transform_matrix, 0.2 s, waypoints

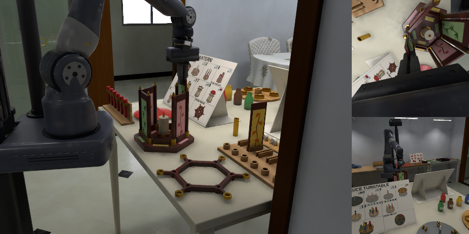R 427 219 230, 0 1 -100, -96 -27 0, 5. Base. Camera 216 -892 483, 16 93 -33, 99 -16 1
matrix: 0.272 -0.962 0.002 0.427 -0.962 -0.272 0.005 0.219 -0.005 -0.003 -1.000 0.230; gripper: 0.005
base: 0.000 0.000 0.000

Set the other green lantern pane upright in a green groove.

matrix: 0.272 -0.962 0.004 0.427 -0.962 -0.272 0.006 0.219 -0.005 -0.006 -1.000 0.216; gripper: 0.000
